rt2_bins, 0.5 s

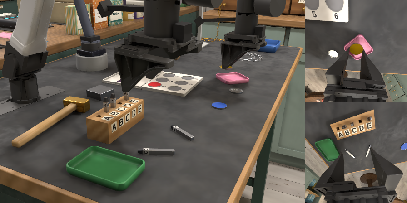R 398 -296 965, -5 3 -100, -3 100 3, 75. L 408 121 900, 1 -1 -100, 1 100 -1, 35. Camera 735 -760 1154, -51 77 -38, 83 55 1

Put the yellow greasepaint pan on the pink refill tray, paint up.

0 128 128 128 128 128 128 0 140 139 122 128 129 128 147
